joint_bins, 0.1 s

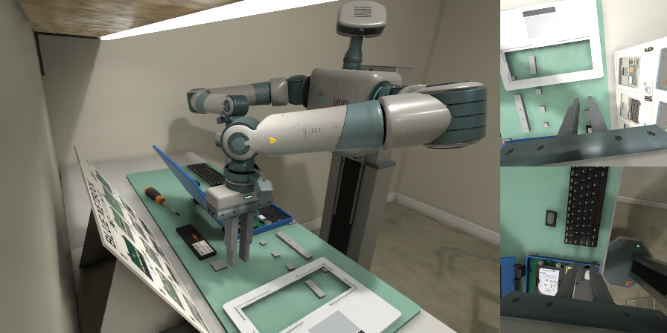R joints 78 38 -83 131 -98 96 3, 444 -140 66, 0 0 -100, -100 0 0, 29. L joints 98 40 -107 86 97 -78 -43, 679 278 75, 0 0 -100, 100 3 0, 20. Torso joints 671. Base. Camera 955 699 462, -54 -77 -34, -83 55 6

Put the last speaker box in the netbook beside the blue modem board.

128 135 129 119 128 127 112 75 128 128 128 128 128 128 128 40 128 128 128 128
